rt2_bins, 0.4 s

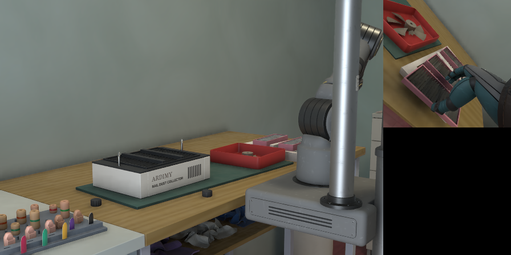R 279 -413 75, 0 0 -100, 100 1 0, 61, tips 13 3 104, 17 76 105, 3 77 105. Base. Camera -517 1225 385, 63 -76 -15, -77 -63 -1

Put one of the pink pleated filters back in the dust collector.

0 128 128 115 128 128 128 60 128 128 128 128 128 128 128 128 128 128 128 128
